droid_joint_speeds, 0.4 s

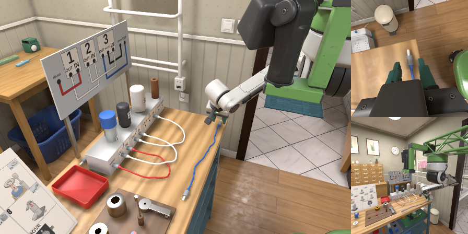R joints 90 78 -129 131 38 -93 146, 620 -279 46, -2 -46 -89, -100 4 0, 38. Torso joints 455. Base. Camera 466 644 712, 30 -75 -58, -93 -37 0

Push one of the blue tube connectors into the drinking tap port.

[0.03, -0.13, -0.07, -0.16, -0.13, 0.06, -0.07, 0.59, 0.002, 0.000, 0.000, 0.000]
